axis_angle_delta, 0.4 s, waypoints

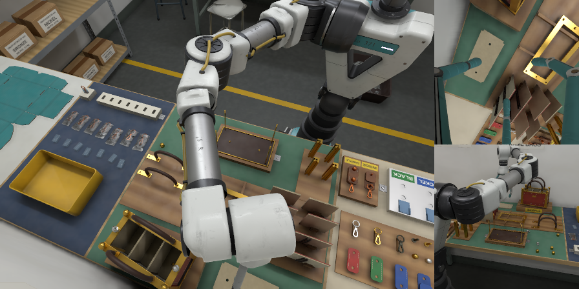R 689 -75 131, -1 0 -100, -99 -11 1, 110, tips 0 -62 199, 53 31 199, -53 30 199. Base. Camera 773 -84 740, -44 -28 -86, -49 87 -4

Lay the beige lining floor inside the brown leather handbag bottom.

position: 5.2 3.6 -9.8; rotation: -0.29 -0.61 -0.74 1.0; gripper: 11.0; thumb: 0.0 0.1 0.1; index: 0.1 0.0 0.1; middle: 0.0 0.0 0.0
base: 0.0 0.0 0.0
